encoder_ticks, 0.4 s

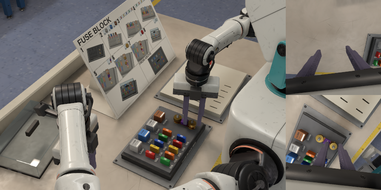R joints 81 30 -80 122 -94 98 151, 340 -84 46, 0 0 -100, -87 -49 0, 31. L joints 135 67 -124 113 -71 91 60, 391 334 146, 0 -1 -100, 32 -95 0, 80. Torso joints 298. Base. Camera -100 726 953, 46 -59 -66, -79 -62 0
2973,2394,1135,3438,984,3169,3771,31,3589,2808,636,3335,1237,3088,2729,80,298,0,0,2048

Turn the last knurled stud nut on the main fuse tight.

2978,2393,1130,3438,986,3165,3362,31,3589,2808,636,3335,1237,3088,2729,80,298,0,0,2048
